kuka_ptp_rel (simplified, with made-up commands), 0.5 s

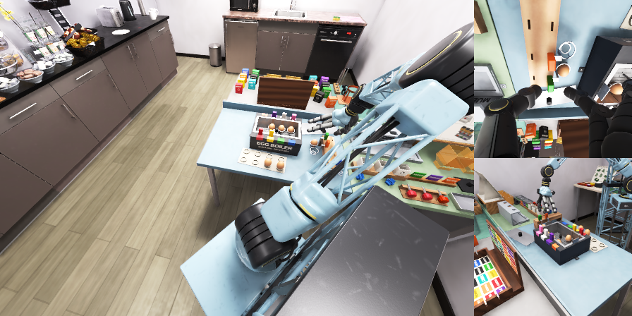R joints 108 39 35 98 -14 37 -108, 217 -726 926, 24 -16 -96, 78 61 9, 42, tips 0 -34 176, 30 124 157, 0 31 178, -30 123 159. Torso joints 437. Camera -2 153 1583, 48 -41 -77, -65 -76 0

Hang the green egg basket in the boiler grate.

PTP_REL {A1 -5.10, A2 0.78, A3 -5.04, A4 -4.14, A5 1.90, A6 5.76, A7 -0.47}
GRIP(31.6)
SET_thumb({thumb_x 0.0, thumb_y 6.9, thumb_z -0.1})
SET_middle({middle_x 0.0, middle_y -5.8, middle_z 0.0})
